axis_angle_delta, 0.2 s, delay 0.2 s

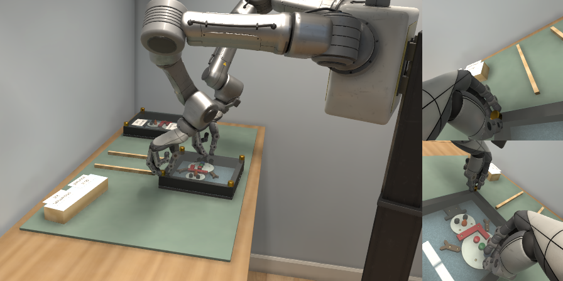R 510 15 71, -25 5 -97, 73 66 -15, 5, tips 17 40 134, 25 61 135, 7 61 136, -11 43 72. L 552 223 67, 0 -1 -100, -79 -62 1, 10, tips 17 -38 133, 26 -65 135, 7 -63 134, -11 -45 62. Base. Camera -135 1256 635, 43 -83 -35, -88 -48 6

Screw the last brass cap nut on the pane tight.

right position: -0.1 -0.1 -0.6; rotation: 0.14 0.98 0.11 0.3; gripper: 1.4; thumb: 0.0 0.0 0.0; index: 0.0 0.0 0.0; middle: 0.1 1.7 0.7; ring: 0.0 0.0 0.0
left position: 0.1 0.0 0.0; rotation: 0.13 0.01 0.99 0.3; gripper: 0.8; thumb: 0.0 0.1 0.0; index: 0.0 -0.1 0.0; middle: 0.0 -0.1 0.0; ring: 0.0 -0.1 0.0
base: 0.0 0.0 0.0
